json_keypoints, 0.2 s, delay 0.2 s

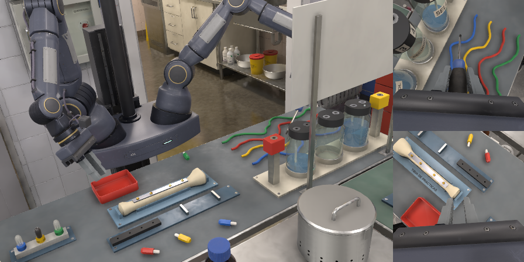R 400 -252 155, 36 35 -87, 70 -71 1, 20. L 424 485 159, 18 -46 -87, -94 -35 -1, 31. Base. Camera 1340 -429 741, -78 41 -47, 51 86 -9
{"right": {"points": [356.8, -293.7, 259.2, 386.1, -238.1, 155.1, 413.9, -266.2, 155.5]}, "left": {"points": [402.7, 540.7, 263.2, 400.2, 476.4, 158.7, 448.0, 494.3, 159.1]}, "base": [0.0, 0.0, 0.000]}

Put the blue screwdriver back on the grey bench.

{"right": {"points": [356.8, -293.7, 259.7, 386.2, -238.1, 155.6, 414.0, -266.2, 155.9]}, "left": {"points": [335.0, 583.4, 229.1, 378.3, 518.6, 137.3, 393.4, 531.7, 137.3]}, "base": [-0.1, 0.0, 0.000]}
